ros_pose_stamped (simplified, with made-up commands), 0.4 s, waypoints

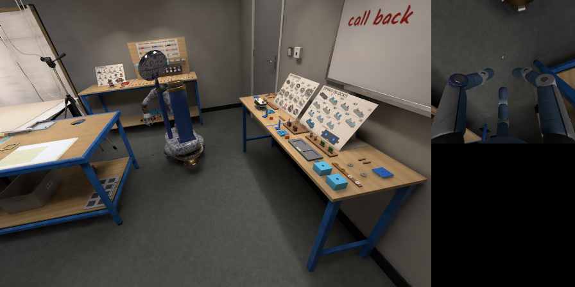R 317 325 479, 0 1 -100, -36 93 1, 38, tips 0 -27 146, 24 14 147, -23 13 147. Base. Camera -1899 305 1392, 80 -29 -53, -39 -91 -9
pose: {position: {x: 0.3166, y: 0.3253, z: 0.4788}, orientation: {x: 0.185, y: -0.983, z: -0.003, w: 0.000}}
gripper: {position: 0.0385}
thumb: {thumb_x: 0.0000, thumb_y: -0.0273, thumb_z: 0.1464}
index: {index_x: 0.0238, index_y: 0.0136, index_z: 0.1467}
middle: {middle_x: -0.0235, middle_y: 0.0134, middle_z: 0.1468}
base: {forward: 0.0000, left: 0.0000, turn_left: 0.000}

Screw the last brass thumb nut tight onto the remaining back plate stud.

pose: {position: {x: 0.3500, y: 0.3661, z: 0.3246}, orientation: {x: 0.185, y: -0.983, z: -0.003, w: 0.000}}
gripper: {position: 0.0390}
thumb: {thumb_x: 0.0000, thumb_y: -0.0273, thumb_z: 0.1462}
index: {index_x: 0.0246, index_y: 0.0136, index_z: 0.1460}
middle: {middle_x: -0.0235, middle_y: 0.0136, middle_z: 0.1472}
base: {forward: 0.0000, left: 0.0001, turn_left: 0.000}
